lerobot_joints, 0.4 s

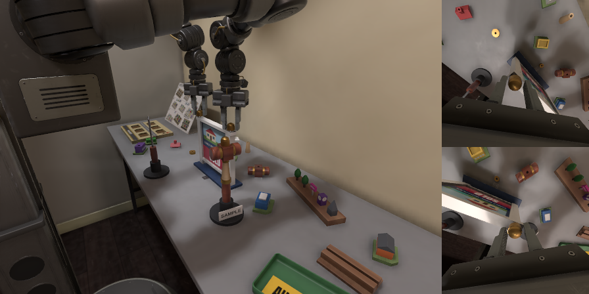R joints 100 13 -108 101 -73 7 147, 497 -96 245, 0 0 -100, 52 -86 0, 35. L joints 114 11 -132 103 -49 15 -151, 517 134 247, 0 0 -100, 50 -87 0, 35. Torso joints 813. Camera 15 -683 489, 55 74 -39, 80 -61 -3
{"right_j1.pos": 100.3, "right_j2.pos": 12.7, "right_j3.pos": -108.0, "right_j4.pos": 101.3, "right_j5.pos": -72.8, "right_j6.pos": 6.7, "right_j7.pos": 146.9, "right_grip.pos": 32, "left_j1.pos": 113.6, "left_j2.pos": 10.8, "left_j3.pos": -132.4, "left_j4.pos": 102.8, "left_j5.pos": -48.7, "left_j6.pos": 14.9, "left_j7.pos": -151.5, "left_grip.pos": 32, "t1.pos": 813.0}

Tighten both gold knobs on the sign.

{"right_j1.pos": 104.1, "right_j2.pos": 11.2, "right_j3.pos": -113.9, "right_j4.pos": 102.0, "right_j5.pos": -66.8, "right_j6.pos": 9.2, "right_j7.pos": 89.8, "right_grip.pos": 32, "left_j1.pos": 108.4, "left_j2.pos": 14.6, "left_j3.pos": -122.5, "left_j4.pos": 101.7, "left_j5.pos": -59.5, "left_j6.pos": 12.0, "left_j7.pos": -96.3, "left_grip.pos": 32, "t1.pos": 812.0}
